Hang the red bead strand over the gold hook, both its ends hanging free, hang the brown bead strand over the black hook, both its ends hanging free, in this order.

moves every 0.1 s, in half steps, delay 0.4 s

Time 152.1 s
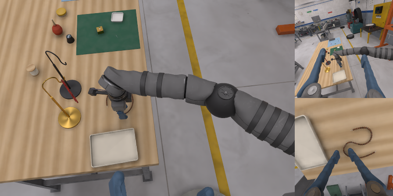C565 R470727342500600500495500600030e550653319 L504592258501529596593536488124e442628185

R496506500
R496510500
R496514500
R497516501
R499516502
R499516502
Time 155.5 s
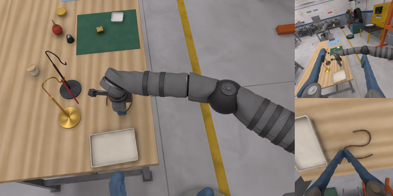C565 R469727342496600502491497600002e552652322 L504592258501529596593536488124e442628185

R454402525520470532500
R450404528523470531500
R447402528525470532500
R448402531525472532500
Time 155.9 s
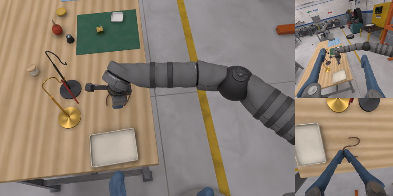C565 R465714344483598508480489597002e559646330 L504592258501529596593536488124e442628185

R446402530528472531500
R447402533528474531500
R446402530530474531500e514490511
R448402531530476531500
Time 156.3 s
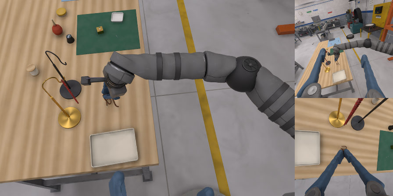C565 R457698348465593515468473591002e563641334 L504592258501529596593536488124e442628185

R449404529533478530500
R450406530531478529500
R454414525531480526500
R459424524528482522500
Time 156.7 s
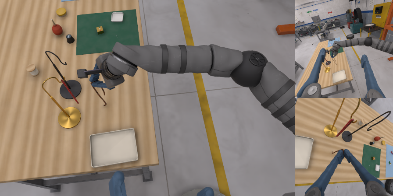C565 R449683353448583522461455580002e566637336 L504592258501529596593536488124e442628185

R467438519524486518500
R473448516521488515500
R481464512514492511500
R488476509509494508500
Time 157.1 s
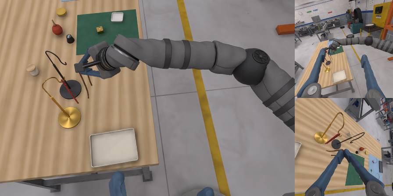C565 R441668358433569527460436566002e567636336 L504592258501529596593536488124e442628185

R492486505
R496492502503498502500
hold
hold
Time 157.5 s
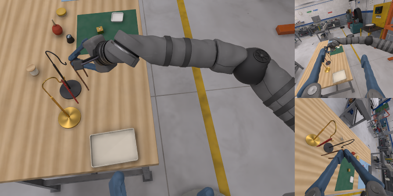C565 R436659360425560530462425555002e567635336 L504592258501529596593536488124e442628185

hold
hold
hold
hold
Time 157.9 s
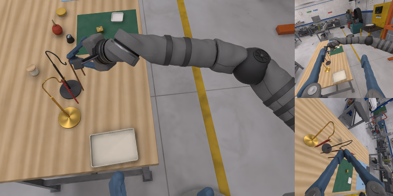C565 R435657361424557530463423552002e567635336 L504592258501529596593536488124e442628185

hold
hold
hold
hold
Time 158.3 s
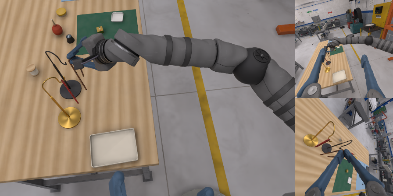C565 R435657361424557530463423552002e567635336 L504592258501529596593536488124e442628185

hold
hold
hold
hold
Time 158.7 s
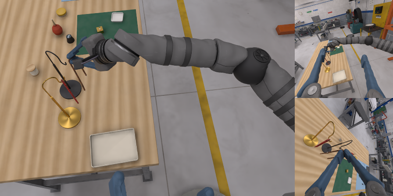C565 R435657361424557530463423552002e567635336 L504592258501529596593536488124e442628185

hold
hold
hold
hold
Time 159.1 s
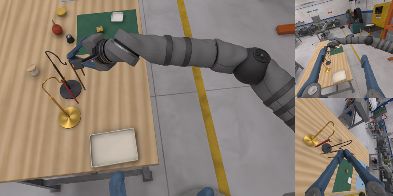C565 R435657361424557530463423552002e567635336 L504592258501529596593536488124e442628185

hold
hold
hold
hold
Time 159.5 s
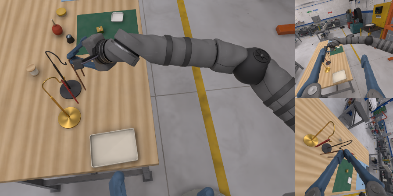C565 R435657361424557530463423552002e567635336 L504592258501529596593536488124e442628185

hold
hold
hold
hold
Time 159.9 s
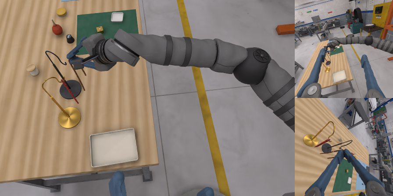C565 R435657361424557530463423552002e567635336 L504592258501529596593536488124e442628185

hold
hold
hold
hold
